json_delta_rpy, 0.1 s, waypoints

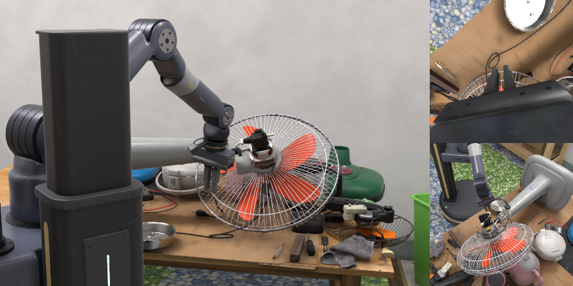R 269 -561 168, 18 -1 -98, 88 44 15, 13. Camera -1120 416 683, 79 -57 -22, -58 -82 1

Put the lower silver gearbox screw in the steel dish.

{"arm": {"position": {"x": -45.6, "y": -52.0, "z": 29.3}, "rotation": {"roll": 0.8, "pitch": -5.8, "yaw": -20.5}}}
